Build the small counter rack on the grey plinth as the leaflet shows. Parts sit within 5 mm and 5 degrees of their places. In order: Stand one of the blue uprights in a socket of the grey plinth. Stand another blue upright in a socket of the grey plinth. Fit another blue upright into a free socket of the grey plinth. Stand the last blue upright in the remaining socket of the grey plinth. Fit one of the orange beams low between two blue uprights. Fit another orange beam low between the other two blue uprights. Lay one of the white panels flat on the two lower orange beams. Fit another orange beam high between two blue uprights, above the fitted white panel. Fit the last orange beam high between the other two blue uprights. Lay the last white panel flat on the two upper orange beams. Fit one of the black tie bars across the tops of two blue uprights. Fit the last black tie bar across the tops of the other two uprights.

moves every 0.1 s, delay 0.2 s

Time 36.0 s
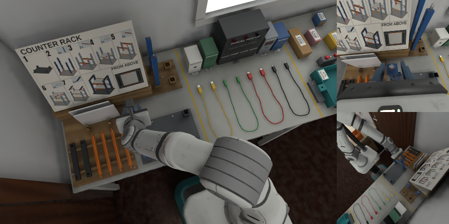C572 R464719324479571568596500529043e529607257

R504472488
R502468498501500501500
R502468516502500501500
R504473531503500501500
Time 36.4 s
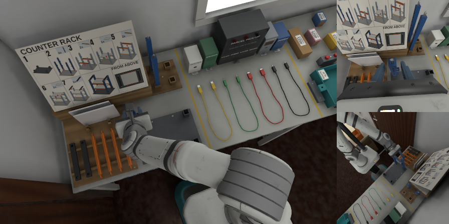C572 R466710318479570568596500529043e537603251

R509483541504500501500
R515493546506500501500
R521502547506500502500
R523508547505500502500
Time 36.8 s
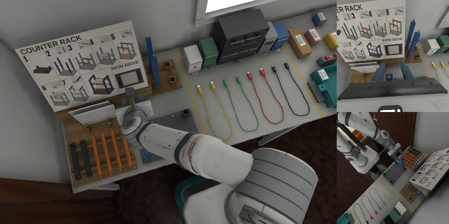C572 R468699330478567571596501529043e542601252

R525513546504501501500
R525516544503501501500
R523517539502500501500
R521516533
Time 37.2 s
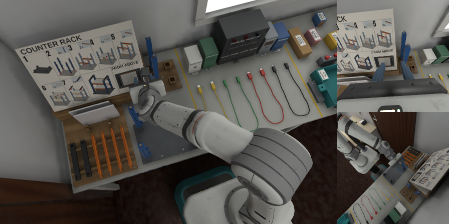C572 R478702350477561576596501528043e542603261

R515513523
R509508514
R504503506
hold
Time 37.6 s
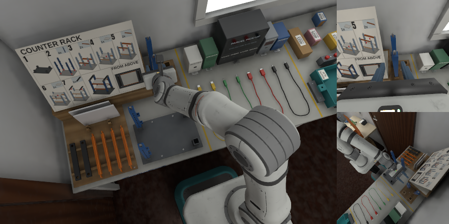C572 R486709365476559577596501529043e541607271

hold
hold
hold
R499502503
R498505507
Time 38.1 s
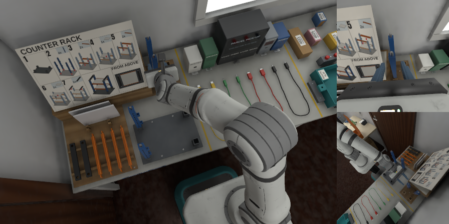C572 R487709366477559577596501529043e541607272

R496510513
R494514518
R494516520500499500500
R494515519
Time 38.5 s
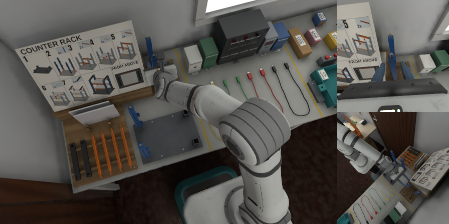C572 R486713370477559577596501529043e539609275

R496511514
R497507509
R499503504
hold
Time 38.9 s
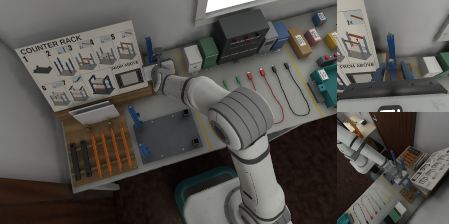C572 R483718377476559577596501529043e535615282

hold
R500500500500500500460
R500500500500500500460
R500500500500500500460
R500499499500500500460
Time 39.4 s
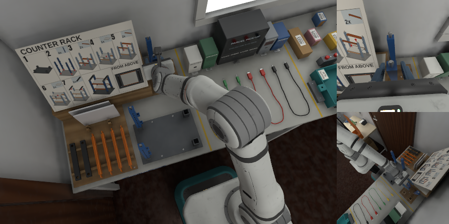C572 R483719378476559577596501529043e535615284

hold
hold
R500500500
hold
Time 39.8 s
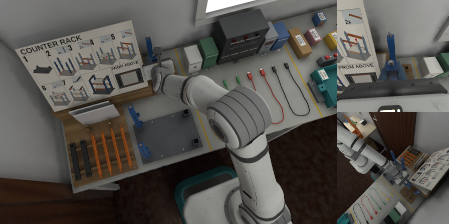C572 R483719378476559577596501529020e535615283

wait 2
R500496500
R500491500
R500483500
R501475500
R501469499499500499500
